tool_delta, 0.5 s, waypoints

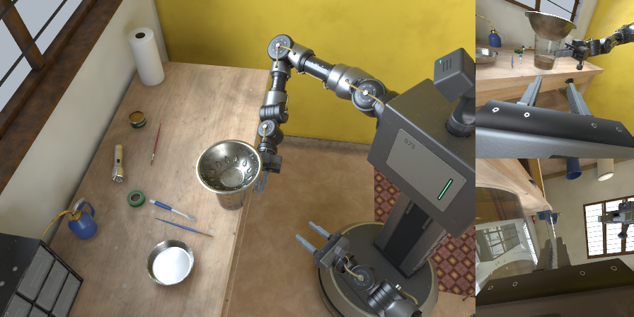R 9 1096 692, -23 21 -95, 97 6 -22, 10. L 147 1117 544, -69 6 72, 72 0 69, 50. Camera 2104, -4 80 60, 100 6 0

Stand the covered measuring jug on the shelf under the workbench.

R508649394431496484491 L500501499
